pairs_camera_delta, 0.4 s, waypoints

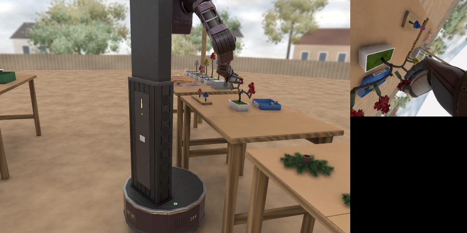R 367 -203 1450, 89 25 37, -36 -8 93, 14, tips 13 27 104, 17 54 105, 4 54 105, -11 49 102, -23 50 92. Base. Camera 1119, 2 -96 -29

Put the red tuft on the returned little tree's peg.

position x=+11 y=-20 z=+10 rotation rx=-4.4 ry=-2.6 rz=-15.6 grip=-14 thumb thumb_x=+1 thumb_y=+8 thumb_z=-3 index index_x=+0 index_y=-6 index_z=-2 middle middle_x=+0 middle_y=-3 middle_z=-1 ring ring_x=+0 ring_y=+0 ring_z=+0 little little_x=+0 little_y=+0 little_z=+0 | base forward=+0 left=+0 turn_left=+0.0
